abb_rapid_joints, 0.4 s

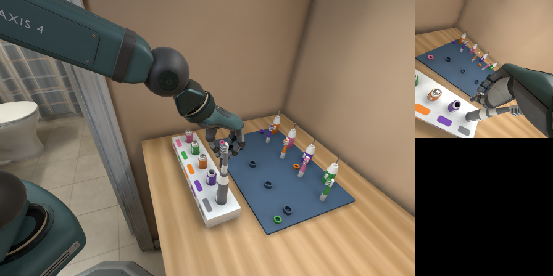R joints 45 -3 121 24 0, 399 -316 161, 0 -1 -100, 71 -70 1, 6, tips 15 36 124, 21 57 125, 3 57 125. Torso joints 516. Base. Camera 53 -459 485, 70 38 -61, 49 -87 2
MoveAbsJ [44.8,-3.4,121.3,24.5,-0.4], vmax, fine, tool0;
g_MoveTo 5.6;
Set_thumb [15.2,36.4,124.1];
Set_index [21.4,56.9,125.3];
Set_middle [3.4,57.1,125.2];
Set_torso [516.3];
Set_base [0.0,0.0,0.0];

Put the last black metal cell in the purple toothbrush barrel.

MoveAbsJ [42.7,-4.9,126.6,21.3,0.2], vmax, fine, tool0;
g_MoveTo 0.0;
Set_thumb [16.0,45.0,121.3];
Set_index [20.9,51.4,123.4];
Set_middle [3.8,53.5,123.6];
